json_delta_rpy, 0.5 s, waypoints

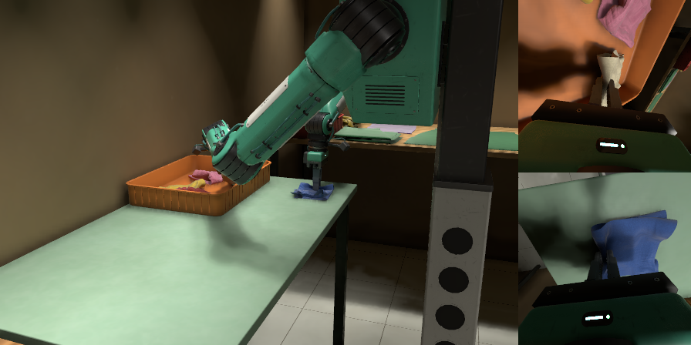R 317 -321 15, 0 5 -100, -5 100 5, 9. L 568 -234 56, 0 -66 -75, 0 -75 66, 10. Base. Camera -103 1239 489, 36 -90 -26, -93 -37 -1

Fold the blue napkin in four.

{"right": {"position": {"x": 0.4, "y": -0.2, "z": -0.6}, "rotation": {"roll": -0.3, "pitch": -0.1, "yaw": -0.2}, "grip": 0.06}, "left": {"position": {"x": 5.7, "y": 1.2, "z": -20.5}, "grip": 0.08}, "base": {"forward": -0.6, "left": 0.3, "turn_left": 0.0}}
